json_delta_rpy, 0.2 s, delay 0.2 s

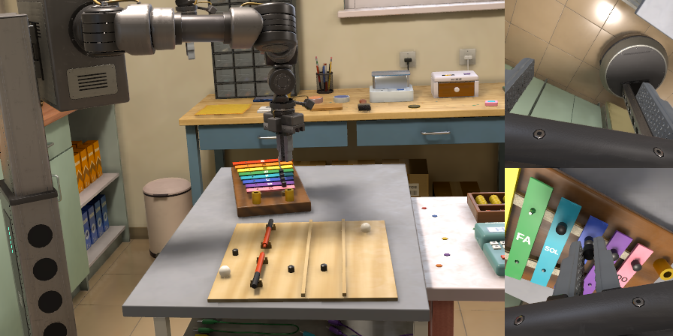R 535 -218 911, 0 -1 -100, 28 -96 1, 12. L 498 308 1155, 0 0 -100, -34 -94 0, 110. Base. Camera -386 -1871 1413, 43 86 -27, 89 -46 -7

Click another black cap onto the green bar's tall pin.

{"right": {"position": {"x": 7.3, "y": 21.2, "z": -13.4}, "grip": 0.00}}
